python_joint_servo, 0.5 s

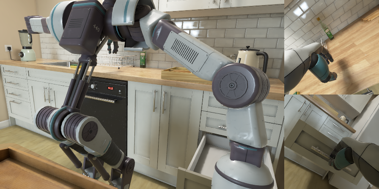R joints -20 60 -46 66 70 87 1, 42 -636 504, 64 -1 -77, 77 -1 64, 0, tips 22 53 152, 30 73 155, 6 74 155. L joints 137 80 -98 129 70 -71 52, 622 351 1082, 0 0 -100, -100 0 0, 45, tips 21 -25 153, 30 -91 155, 6 -90 154. Torso joints 423. Base. Camera -654 -605 1128, 86 45 -25, 47 -88 3
right.servo_j([-0.353, 1.050, -0.811, 1.158, 1.230, 1.510, 0.018])
right.gripper.move(0.000)
right.move_thumb(0.022, 0.053, 0.152)
right.move_index(0.030, 0.073, 0.155)
right.move_middle(0.006, 0.074, 0.155)
left.servo_j([2.390, 1.401, -1.717, 2.243, 1.225, -1.247, 0.906])
left.gripper.move(0.045)
left.move_thumb(0.021, -0.025, 0.153)
left.move_index(0.030, -0.091, 0.155)
left.move_middle(0.006, -0.090, 0.154)
torso.move(0.423)
base.move(0.000, 0.000, 0.000)

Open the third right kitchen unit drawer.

right.servo_j([-0.362, 1.056, -0.808, 1.169, 1.234, 1.509, 0.013])
right.gripper.move(0.003)
right.move_thumb(0.022, 0.051, 0.152)
right.move_index(0.030, 0.075, 0.155)
right.move_middle(0.006, 0.076, 0.155)
left.move_middle(0.006, -0.091, 0.154)
base.move(0.000, 0.000, -0.001)
